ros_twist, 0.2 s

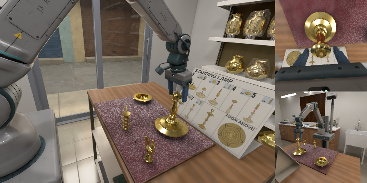R 649 -11 197, 22 0 -98, 2 100 0, 72. Camera 197 -387 447, 49 77 -40, 85 -52 6

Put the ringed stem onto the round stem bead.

twist: {linear: {x: -0.005, y: 0.000, z: 0.020}, angular: {x: 0.00, y: 0.00, z: 0.00}}
gripper: {position: 0.072}
